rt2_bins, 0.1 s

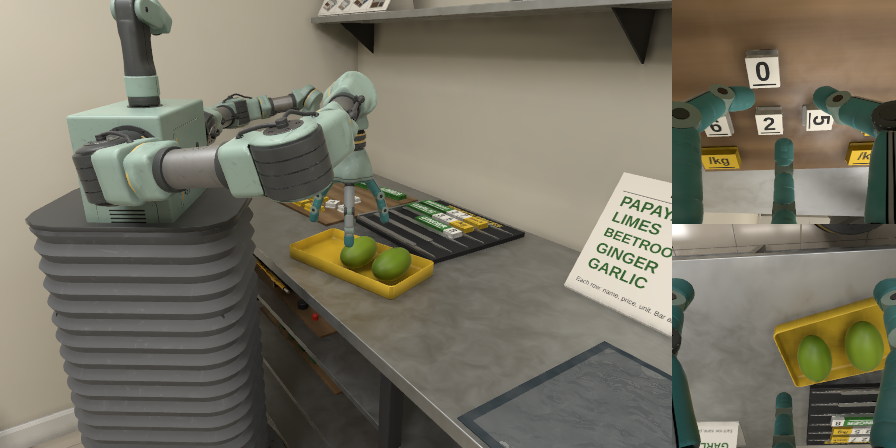R 439 -110 189, 0 0 -100, 0 100 0, 142, tips 0 -82 147, 71 41 147, -71 41 147. L 301 735 96, 0 0 -100, 91 -41 0, 53, tips 0 35 146, 30 -18 146, -30 -17 146. Base. Camera 439 -986 523, -3 93 -36, 100 3 0

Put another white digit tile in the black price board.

0 128 128 128 128 128 128 0 128 128 128 128 128 128 128 128 128 128 128 128 128 128 128 159 128 128 128 128 128 128 128 128 128 128 128 130
